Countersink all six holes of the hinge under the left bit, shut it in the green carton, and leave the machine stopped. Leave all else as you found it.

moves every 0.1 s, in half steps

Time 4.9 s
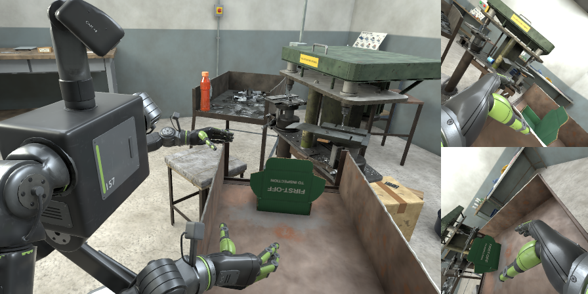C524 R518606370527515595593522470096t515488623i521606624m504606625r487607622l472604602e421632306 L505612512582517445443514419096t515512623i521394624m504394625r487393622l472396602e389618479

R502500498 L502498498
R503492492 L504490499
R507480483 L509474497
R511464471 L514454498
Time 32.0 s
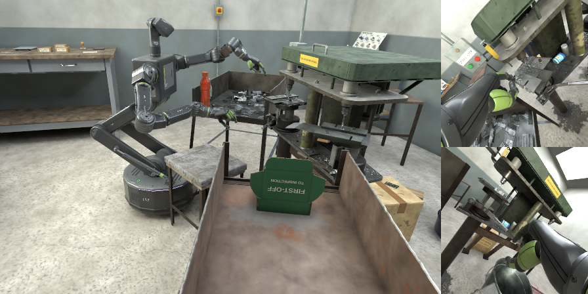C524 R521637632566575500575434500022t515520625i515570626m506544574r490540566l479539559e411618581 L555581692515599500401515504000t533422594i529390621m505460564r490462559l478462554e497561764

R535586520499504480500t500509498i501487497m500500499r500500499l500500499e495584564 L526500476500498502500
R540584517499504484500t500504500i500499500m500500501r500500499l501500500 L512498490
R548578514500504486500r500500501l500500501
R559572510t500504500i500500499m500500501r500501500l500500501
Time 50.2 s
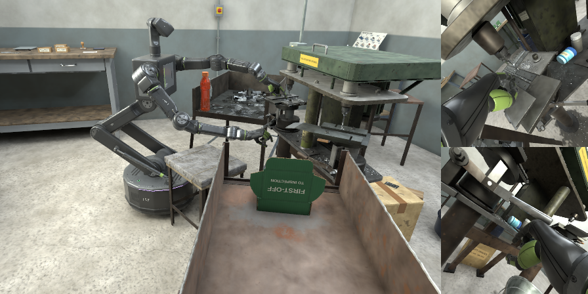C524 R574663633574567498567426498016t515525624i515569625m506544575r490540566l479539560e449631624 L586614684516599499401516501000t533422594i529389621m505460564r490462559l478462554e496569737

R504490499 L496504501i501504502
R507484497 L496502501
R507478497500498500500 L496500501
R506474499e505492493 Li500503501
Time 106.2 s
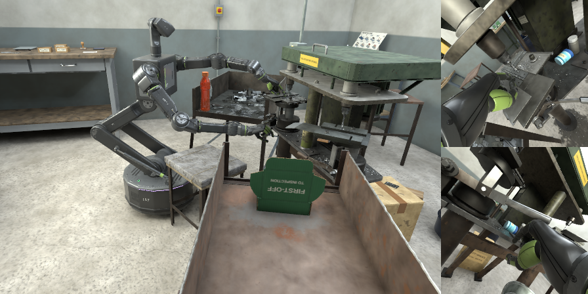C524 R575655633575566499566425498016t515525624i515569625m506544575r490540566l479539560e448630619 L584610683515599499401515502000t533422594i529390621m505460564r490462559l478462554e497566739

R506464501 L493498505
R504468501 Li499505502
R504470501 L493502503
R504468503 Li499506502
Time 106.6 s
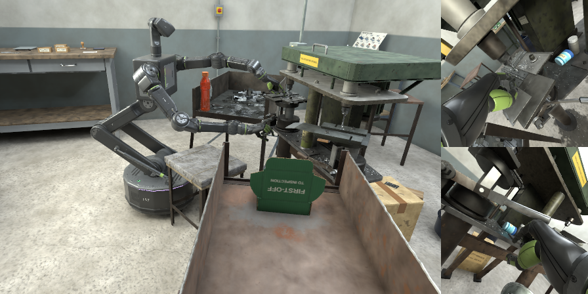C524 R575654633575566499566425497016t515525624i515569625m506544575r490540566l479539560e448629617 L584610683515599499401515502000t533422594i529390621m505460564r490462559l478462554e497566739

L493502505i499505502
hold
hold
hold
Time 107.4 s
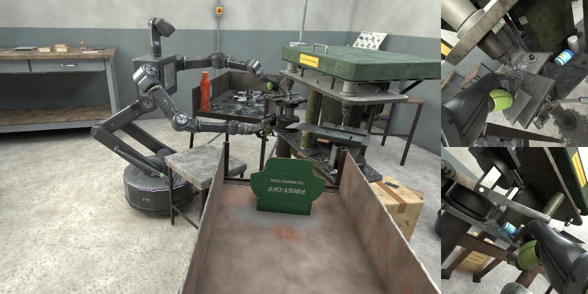C524 R575654632576565498565424498016t515525624i515569625m506544575r490540566l479539560e448629618 L584610683515599499401515502000t533422594i528390621m505460564r490462559l478462554e497566739

R504504503 L493512505i500504502
R504516503 L495516505
R501522504e511498518 L495516503
R501518504e512494510 L495514503
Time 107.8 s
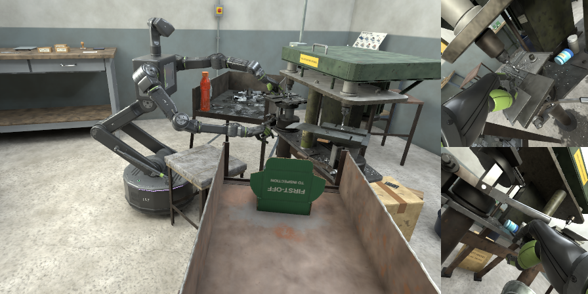C524 R575658632575566499566425498016t515525624i515569625m506544575r490540566l479539560e448631622 L584612683515599499401515502000t533422594i529390621m505460564r490462559l478462554e497567739

R501510504e514490502 L493512503
R503500505e512490500
R503494505e512490502 L493506505
hold
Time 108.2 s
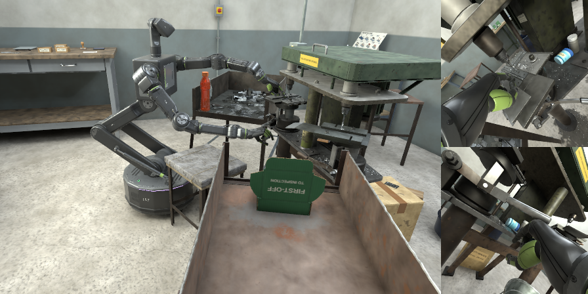C524 R575660632575566500566425498016t515525624i515569625m506544575r490540566l479539560e449631622 L584612683515599499401515502000t533422594i528390622m505460564r490462559l478462554e497567739

hold
hold
Li500505501
hold
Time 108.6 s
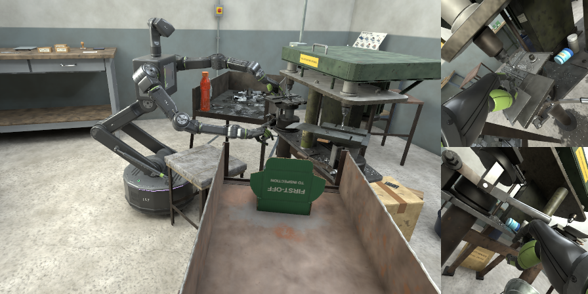C524 R575660632575566500566425498016t515525624i515569625m506544575r490540566l479539560e449631621 L584612683515599499401515502000t533422594i529390621m505460564r490462559l478462554e497567739

hold
hold
hold
Li500505502
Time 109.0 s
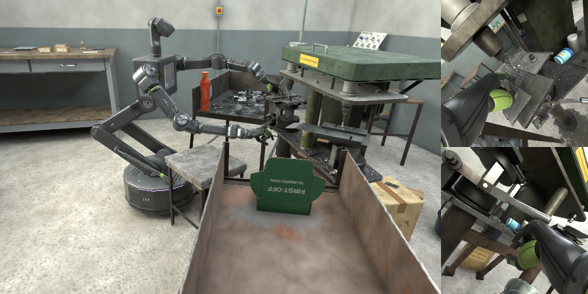C524 R575660632575566500566425498016t515525624i515569625m506544575r490540566l479539560e449631621 L584612683515599499401515502000t533422594i529390621m505460564r490462559l478462554e497567739

hold
hold
hold
hold
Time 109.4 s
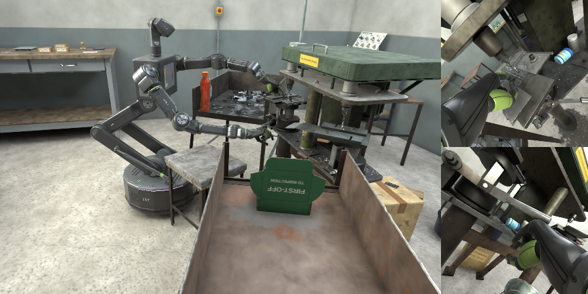C524 R575660632575566500566425498016t515525624i515569625m506544575r490540566l479539560e449631621 L584612683515599499401515502000t533422594i529390621m505460564r490462559l478462554e497567739

hold
hold
hold
hold
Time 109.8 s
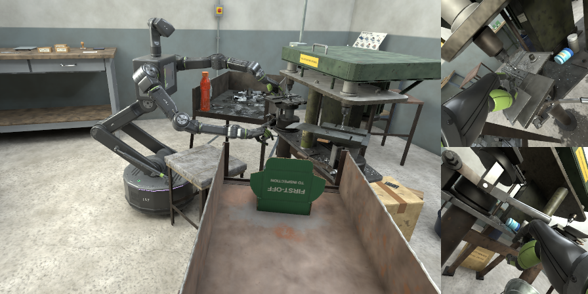C524 R575660632575566500566425498016t515525624i515569625m506544575r490540566l479539560e449631621 L584612683515599499401515502000t533422594i529390621m505460564r490462559l478462554e497567739

hold
hold
hold
hold
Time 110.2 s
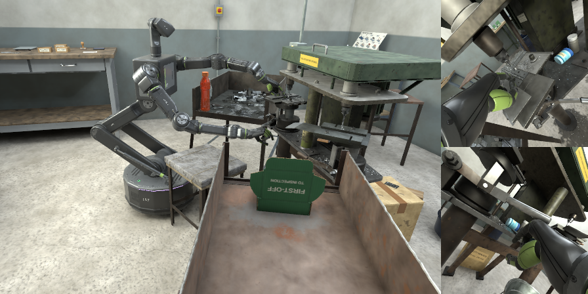C524 R575660632575566500566425498016t515525624i515569625m506544575r490540566l479539560e449631621 L584612683515599499401515502000t533422594i529390621m505460564r490462559l478462554e497567739

hold
hold
hold
hold
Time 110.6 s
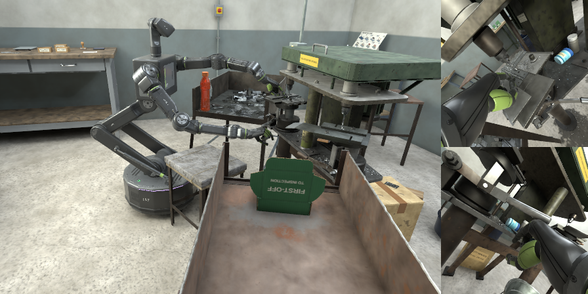C524 R575660632575566500566425498016t515525624i515569625m506544575r490540566l479539560e449631621 L584612683515599499401515502000t533422594i529390621m505460564r490462559l478462554e497567739

Li499505503
hold
Li499506502
Li499507502
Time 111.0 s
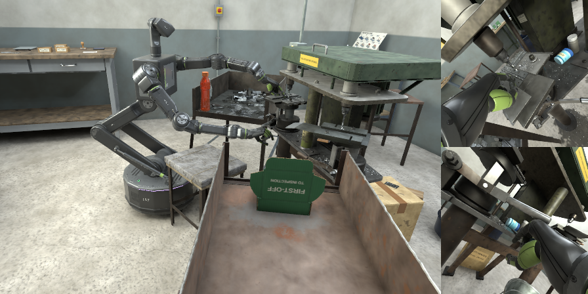C524 R575660632575566500566425498016t515525624i515569625m506544575r490540566l479539560e449631621 L584612683515599499401515502000t533422594i528390622m505460564r490462559l478462554e497567739

hold
Li500505501
hold
hold
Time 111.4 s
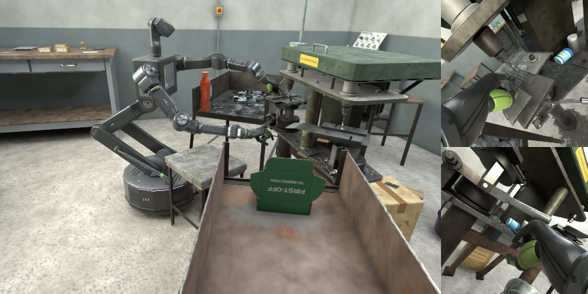C524 R575660632575566500566425498016t515525624i515569625m506544575r490540566l479539560e449631621 L584612683515599499401515502000t533422594i529390621m505460564r490462559l478462554e497567739

hold
hold
hold
hold
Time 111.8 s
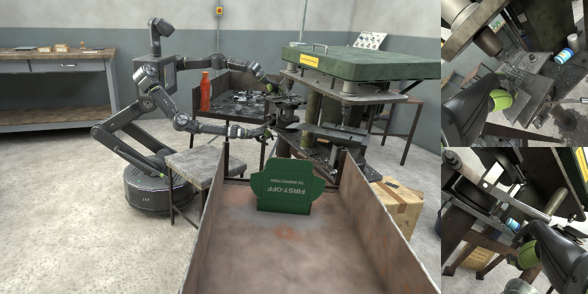C524 R575660632575566500566425498016t515525624i515569625m506544575r490540566l479539560e449631621 L584612683515599499401515502000t533422594i529390621m505460564r490462559l478462554e497567739

hold
hold
hold
Li499505502
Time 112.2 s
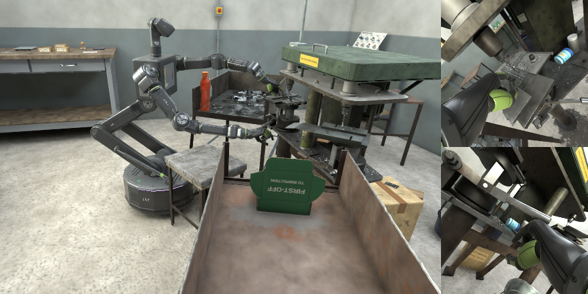C524 R575660632575566500566425498016t515525624i515569625m506544575r490540566l479539560e449631621 L584612683515599499401515502000t533422594i529390621m505460564r490462559l478462554e497567739

hold
hold
hold
hold
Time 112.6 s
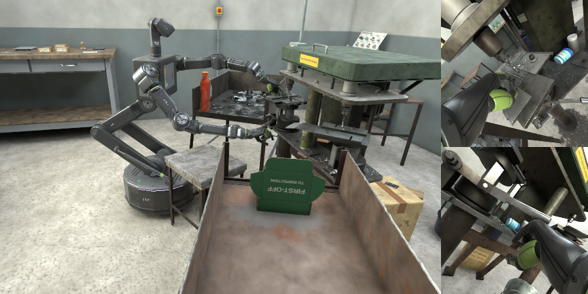C524 R575660632575566500566425498016t515525624i515569625m506544575r490540566l479539560e449631621 L584612683515599499401515502000t533422594i529390621m505460564r490462559l478462554e497567739

hold
Li500505503
hold
hold
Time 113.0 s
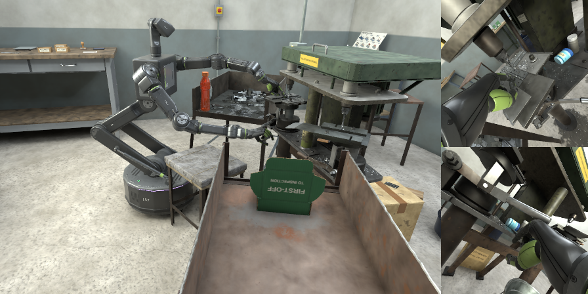C524 R575660632575566500566425498016t515525624i515569625m506544575r490540566l479539560e449631621 L584612683515599499401515502000t533422594i529390622m505460564r490462559l478462554e497567739

hold
Li500504501
hold
hold
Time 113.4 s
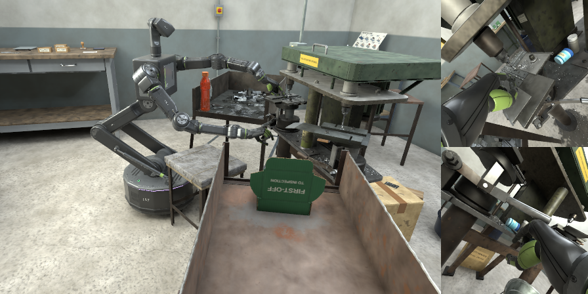C524 R575660632575566500566425498016t515525624i515569625m506544575r490540566l479539560e449631621 L584612683515599499401515502000t533422594i529390622m505460564r490462559l478462554e497567739

Li500503501
hold
Li500503501
hold
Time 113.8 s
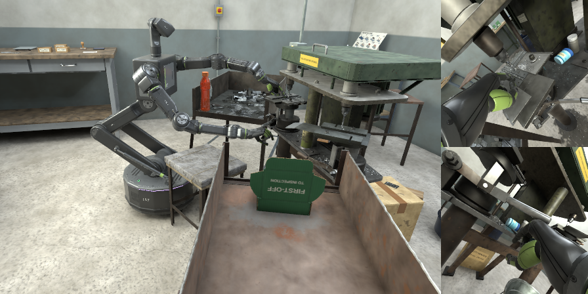C524 R575660632575566500566425498016t515525624i515569625m506544575r490540566l479539560e449631621 L584612683515599499401515502000t533422594i529390622m505460564r490462559l478462554e497567739

Li500503500
hold
Li500505501
hold
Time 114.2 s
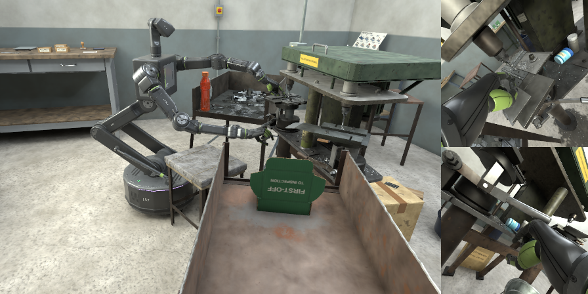C524 R575660632575566500566425498016t515525624i515569625m506544575r490540566l479539560e449631621 L584613683515599500401515502000t533422594i529390621m505460564r490462559l478462554e497567739

Li500506502
hold
L497504506i499506502
L508504512i499507502
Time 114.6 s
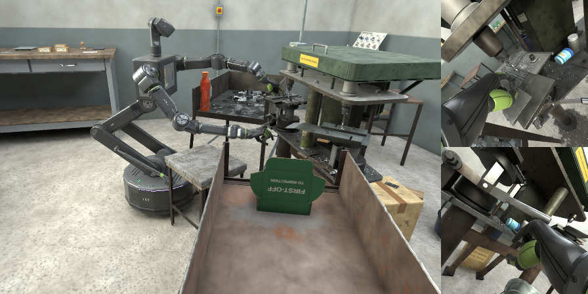C524 R575660632575566500566425498016t515525624i515569625m506544575r490540566l479539560e449631621 L584612683515599499401515502000t533422594i529391621m505460564r490462559l478462554e497567739

L519502518i499505502
L523504522
L521504522
Li499501501
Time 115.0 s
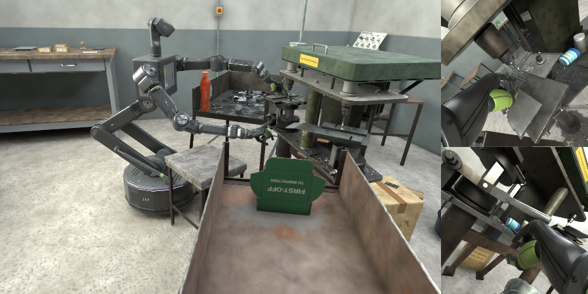C524 R575660632575566500566425498016t515525624i515569625m506544575r490540566l479539560e449631621 L590612685515599499401515502000t533422594i529393622m505460564r490462559l478462554e496569733

L496504510
hold
Li499500500
L491504507i499500500
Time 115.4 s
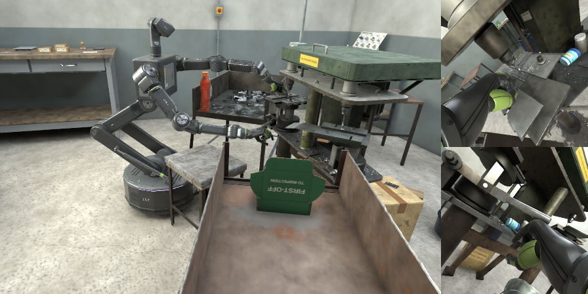C524 R575660632575566500566425498016t515525624i515569625m506544575r490540566l479539560e449631621 L590612685515599499401515502000t533422594i529393622m505460564r490462559l478462554e495570732

Li499499500
hold
Li499499500
hold
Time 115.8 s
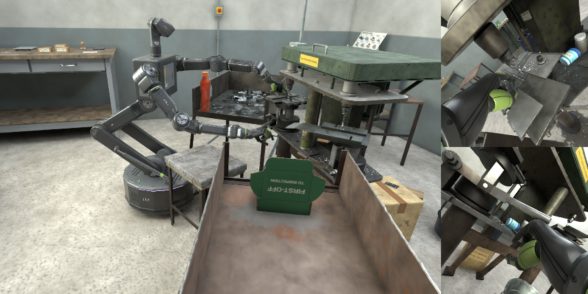C524 R575660632575566500566425498016t515525624i515569625m506544575r490540566l479539560e449631621 L590612685515599499401515502000t533422594i528391622m505460564r490462559l478462554e495570732

hold
Li501500500
hold
Li501500500
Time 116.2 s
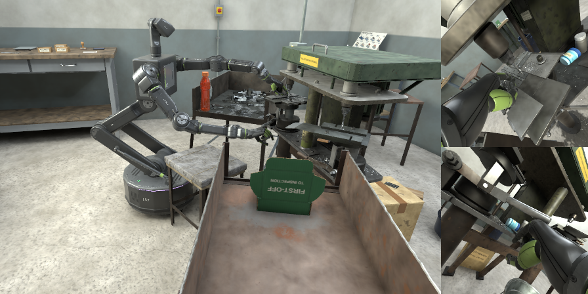C524 R575660632575566500566425498016t515525624i515569625m506544575r490540566l479539560e449631621 L590612686515599499401515502000t533422594i528391622m505460564r490462559l478462554e495570732

hold
hold
hold
hold
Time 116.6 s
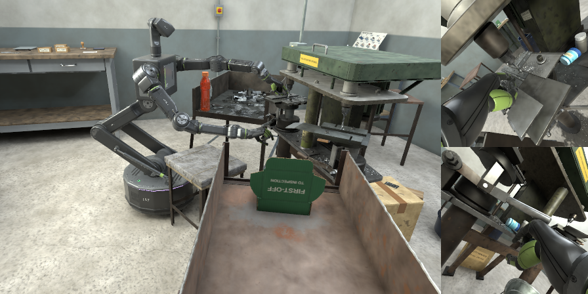C524 R575660632575566500566425498016t515525624i515569625m506544575r490540566l479539560e449631621 L590612686515599499401515502000t533422594i529390622m505460564r490462559l478462554e495570732

hold
Li500499500
hold
hold
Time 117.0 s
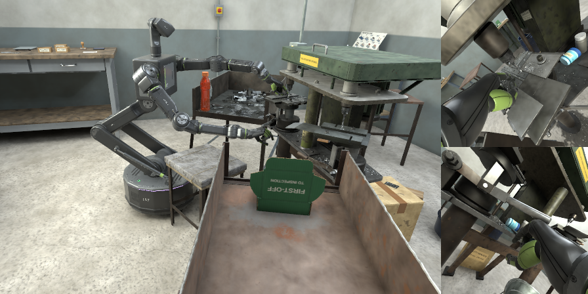C524 R575660632575566500566425498016t515525624i515569625m506544575r490540566l479539560e449631621 L590613686515599499401515502000t533422594i529389621m505460564r490462559l478462554e495570732

Li501500500
hold
hold
hold
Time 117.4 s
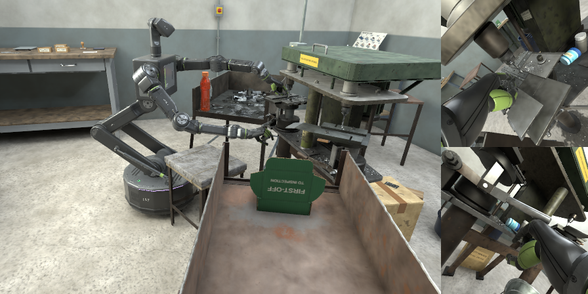C524 R575660632575566500566425498016t515525624i515569625m506544575r490540566l479539560e449631621 L590613686515599499401515502000t533422594i529389621m505460564r490462559l478462554e495570732

hold
hold
hold
hold
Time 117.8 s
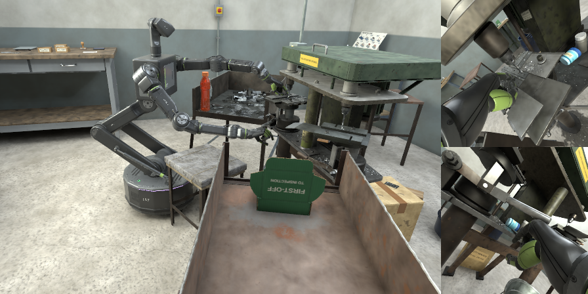C524 R575660632575566500566425498016t515525624i515569625m506544575r490540566l479539560e449631621 L590613686515599499401515502000t533422594i529389621m505460564r490462559l478462554e495570732

hold
Li500501500
hold
hold
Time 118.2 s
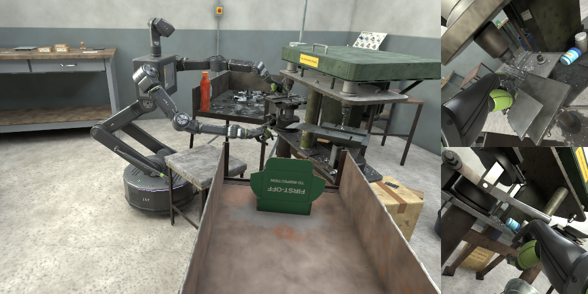C524 R575660632575566500566425498016t515525624i515569625m506544575r490540566l479539560e449631621 L590613686515599499401515502000t533422594i529389621m505460564r490462559l478462554e495570732

hold
Li500502500
hold
hold
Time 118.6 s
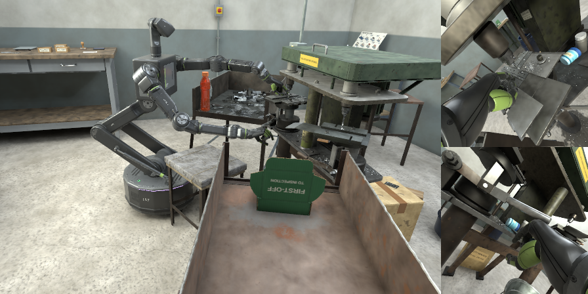C524 R575660632575566500566425498016t515525624i515569625m506544575r490540566l479539560e449631621 L590613686514599499401514502000t533422594i529390620m505460564r490462559l478462554e495570732

Li500501501
hold
hold
Li499503501
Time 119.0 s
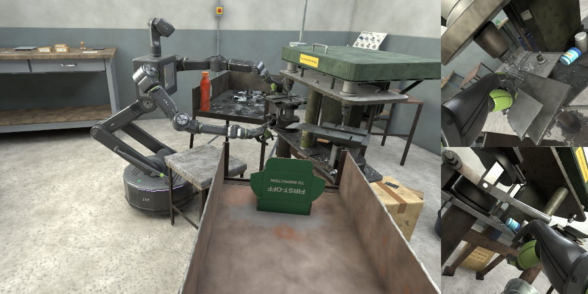C524 R575660632575566500566425498016t515525624i515569625m506544575r490540566l479539560e449631621 L590613686514599499401514502000t533422594i529389621m505460564r490462559l478462554e495570732

hold
hold
R503482505 Li500503502
R503476505 L491498507i500504502
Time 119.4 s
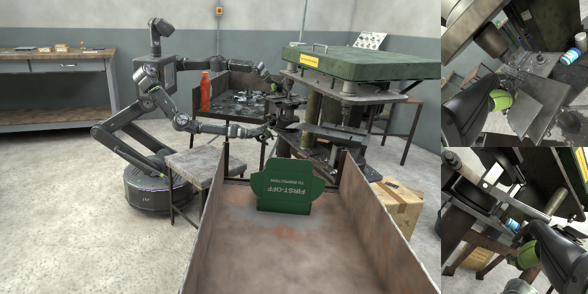C524 R575659632575566500566425498016t515525624i515569625m506544575r490540566l479539560e449631621 L590612686515599499401515502000t533422594i529390621m505460564r490462559l478462554e495570732

R503470505 L491496507i500503502
R503470505 L491498507i500503501
R503468505 L489498506
R503470505 L489498506
